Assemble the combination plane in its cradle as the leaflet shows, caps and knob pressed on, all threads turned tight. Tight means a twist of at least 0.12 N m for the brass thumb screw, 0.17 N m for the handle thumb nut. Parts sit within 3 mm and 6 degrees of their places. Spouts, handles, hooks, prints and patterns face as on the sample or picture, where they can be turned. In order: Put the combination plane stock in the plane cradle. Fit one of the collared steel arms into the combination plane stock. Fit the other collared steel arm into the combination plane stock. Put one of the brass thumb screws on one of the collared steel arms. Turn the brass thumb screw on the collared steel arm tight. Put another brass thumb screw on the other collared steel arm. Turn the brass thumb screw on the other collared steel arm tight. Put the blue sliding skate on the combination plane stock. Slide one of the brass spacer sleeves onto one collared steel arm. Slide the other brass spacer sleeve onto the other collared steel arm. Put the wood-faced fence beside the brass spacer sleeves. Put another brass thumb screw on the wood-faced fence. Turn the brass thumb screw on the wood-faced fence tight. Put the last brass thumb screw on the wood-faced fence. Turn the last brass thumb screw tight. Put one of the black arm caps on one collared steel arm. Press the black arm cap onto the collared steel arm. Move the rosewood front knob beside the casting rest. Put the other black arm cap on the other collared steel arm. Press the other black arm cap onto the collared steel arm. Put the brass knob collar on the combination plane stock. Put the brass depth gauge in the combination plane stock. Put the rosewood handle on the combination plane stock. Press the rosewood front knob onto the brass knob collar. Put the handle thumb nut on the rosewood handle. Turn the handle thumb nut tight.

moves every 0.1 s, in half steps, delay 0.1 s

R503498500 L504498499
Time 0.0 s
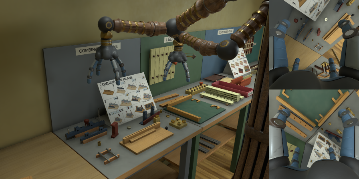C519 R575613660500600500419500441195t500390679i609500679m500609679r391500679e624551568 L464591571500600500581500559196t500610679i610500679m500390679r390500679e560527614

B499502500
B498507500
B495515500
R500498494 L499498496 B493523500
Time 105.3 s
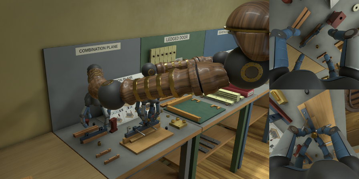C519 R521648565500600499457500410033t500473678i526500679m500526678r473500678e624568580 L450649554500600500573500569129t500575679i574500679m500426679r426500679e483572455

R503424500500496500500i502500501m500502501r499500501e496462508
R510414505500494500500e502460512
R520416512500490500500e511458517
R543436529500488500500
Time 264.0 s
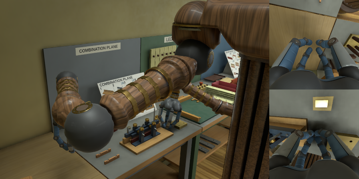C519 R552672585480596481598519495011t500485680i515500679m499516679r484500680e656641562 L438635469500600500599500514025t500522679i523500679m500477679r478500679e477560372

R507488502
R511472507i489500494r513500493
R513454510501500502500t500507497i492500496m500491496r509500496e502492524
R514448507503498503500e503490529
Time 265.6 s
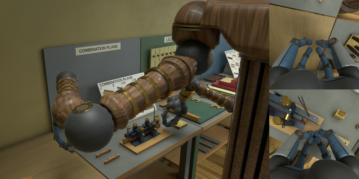C519 R550661573459590516583530547010t500486679i514500678m499516679r485500679e675637567 L438635469500600500599500514025t500522679i523500679m500477679r478500679e477560372

R497500471529480507500t500507496i492499495m501489494r510501495
R497500471529480504500i493499496m500490495r508501496
R494500471529482504500
R494500471529482504500
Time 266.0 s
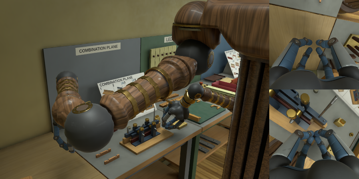C519 R548660567453584527575522563010t500486679i515500678m500516679r485500679e677633574 L438635469500600500599500514025t500522679i523500679m500477679r478500679e477560372

R495498470531482503500
R495498473531484503500i492500496m500489494r509501495
R494500471533484501500
R494502471534486500500e465498517
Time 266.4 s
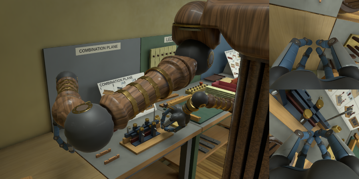C519 R546660561446573541564504577010t500486679i515500678m499516679r485500679e675631579 L438635469500600500599500514025t500522679i523500679m500477679r478500679e477560372

R494500471533486498500
R494500471533486498500
R497500471534488497500
R495500473533490496500
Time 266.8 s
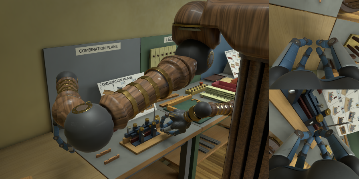C519 R544660555442562553555483582010t500486679i515500678m499516679r485500679e667631582 L438635469500600500599500514025t500522679i523500679m500477679r478500679e477560372

R494500471533490496500
R494500471535490494500
R494500471535492494500
R494502471535492494500
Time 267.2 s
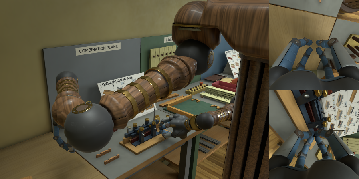C519 R542660549440549563548459578010t500486679i515500678m499516679r485500679e658633580 L438635469500600500599500514025t500522679i523500679m500477679r478500679e477560372

R494502471533494493500
R495500475533496493500
R493500482527496495500
R489500493519496494500
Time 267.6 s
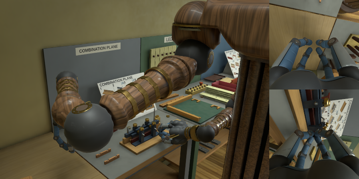C519 R540659544439535571542438567010t500486679i515500678m499516679r485500679e649636575 L438635468500600500599500514025t500522679i523500679m500477679r478500679e477560372

R488500505510498497500
R491498511
R496498508
hold
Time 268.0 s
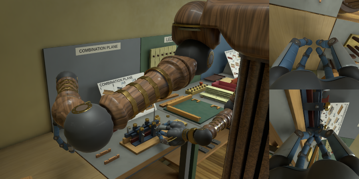C519 R537659545439532572540433563010t500486679i515500678m499516679r485500679e647637574 L438635469500600500599500514025t500522679i523500679m500477679r478500679e477560372

hold
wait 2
Rt500506497i493500496m500488493r508501496
hold
hold
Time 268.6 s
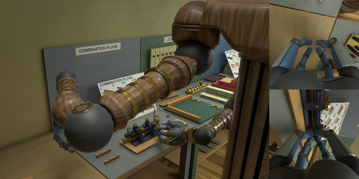C519 R537659545439532572540433563010t500486679i515500678m499516679r485500679e647636574 L438635469500600500599500514025t500522679i523500679m500477679r478500679e477560372

R500500503
R495502507
R494500508
R495498507
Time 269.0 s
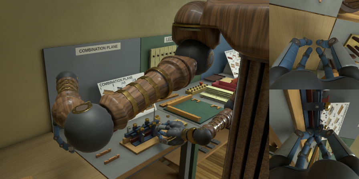C519 R536660546439532572540433563010t500486680i515500678m499516679r485500679e647636574 L438635469500600500599500514025t500522679i523500679m500477679r478500679e477560372

R498498507
R500500506
R500500503
hold
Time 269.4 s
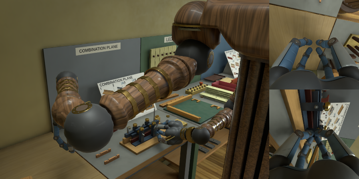C519 R535660547439532572540433563010t500486680i515500678m499515678r485500679e647636574 L438635469500600500599500514025t500522679i523500679m500477679r478500679e477560372

R502498499502500499500t500507496i493500497m501490495
hold
hold
R503500503
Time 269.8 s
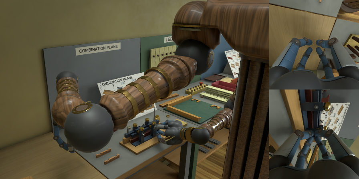C519 R535660547439532573539433562010t500486679i515500679m499515678r485500679e647636574 L438635469500600500599500514025t500522679i523500679m500477679r478500679e477560372

R502500506
R501500507
R501500507i491500496m499488494
R501500507t500505497i490500494m498487492r508500496
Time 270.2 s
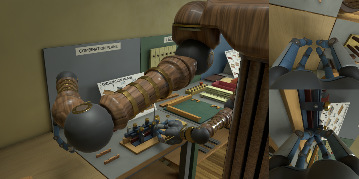C519 R535659548439532572539433563007t500488678i514500679m501515678r487501678e647636575 L438635468500600500599500514025t500522679i523500679m500477679r478500679e477560372

Rt500506497i489501493m498486492r509500495
hold
hold
Rm498487493
R500500506
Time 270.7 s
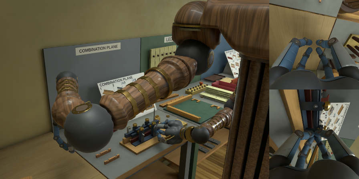C519 R535659548439532572539433563006t500488678i514500678m500514678r487501678e647636575 L438635468500600500599500514025t500522679i523500679m500477679r478500679e477560372

R497500505
hold
R498500504
hold
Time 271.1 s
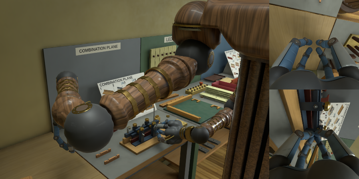C519 R535659548439532572539433563006t500488678i514500678m500514678r487501678e647636575 L438635468500600500599500514025t500522679i523500679m500477679r478500679e477560372

hold
hold
hold
hold
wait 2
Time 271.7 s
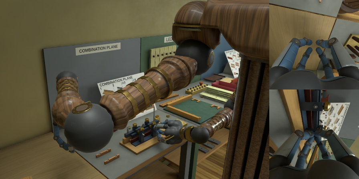C519 R535659548439532572539433563006t500488678i514500678m500514678r487501678e647636575 L438635468500600500599500514025t500522679i523500679m500477679r478500679e477560372

hold
hold
hold
Rt501505498m499486492r508500496
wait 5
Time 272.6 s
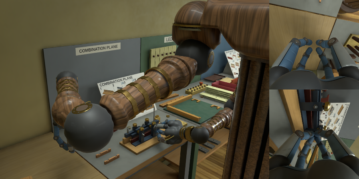C519 R535659548439532572539433563006t500488678i513500678m500514678r487501678e647636575 L438635468500600500599500514025t500522679i523500679m500477679r478500679e477560372

hold
Rt501505497i490502495m498486491r508499496
hold
hold
hold
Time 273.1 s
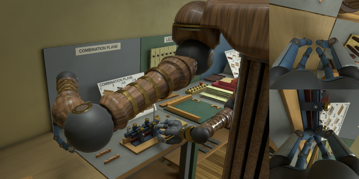C519 R535659548439532572539433563006t500488678i513501678m499514678r487500678e647636575 L438635468500600500599500514025t500522679i523500679m500477679r478500679e477560372

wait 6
Rt501505497i490501494m499486492r508500496
Rt501505497
Rt501505498
Rt501505498
Rt501505498
Rt501505497i490500494
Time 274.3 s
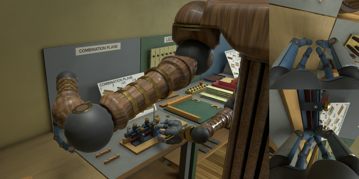C519 R535659548439532572539433563006t500488678i513501678m499514678r487500678e647636575 L438635468500600500599500514025t500522679i523500679m500477679r478500679e477560372

Rt501505497
Rt501505497
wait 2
Rt501505498
Rt501505498
Rt501505497
Rt501505497
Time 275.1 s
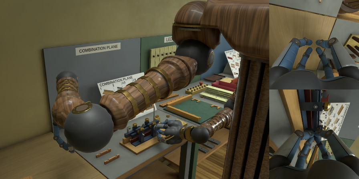C519 R535659548439532572539433563006t500488679i513500678m499514678r487500678e647636575 L438635468500600500599500514025t500522679i523500679m500477679r478500679e477560372

Rt501505497
Rt501505498r508501496
Rt501505498
Rt501505497
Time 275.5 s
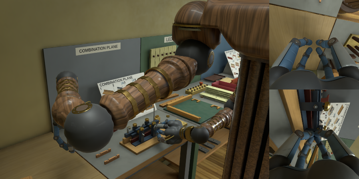C519 R535659548439532572539433563006t500488678i513500677m499514678r487500678e647636575 L438635468500600500599500514025t500522679i523500679m500477679r478500679e477560372

Rt501505497
Rt501505497
Rt501505498
Rt501505498
Rt501505497
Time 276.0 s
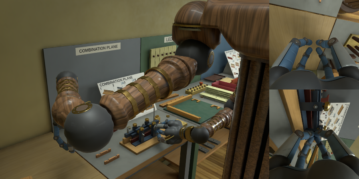C519 R535659548439532572539433563006t500488678i513500677m499514678r487501678e647636575 L438635468500600500599500514025t500522679i523500679m500477679r478500679e477560372

Rt501505497
Rt501505497
Rt501505498
Rt501505498
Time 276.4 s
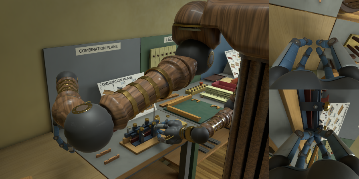C519 R535659548439532572539433563006t500488678i513500677m499514678r487501678e647636575 L438635468500600500599500514025t500522679i523500679m500477679r478500679e477560372

Rt501505497
Rt501505497
Rt501503498i493500496m499490494r506500497
Rt500501500i498500499m500498499r501500499
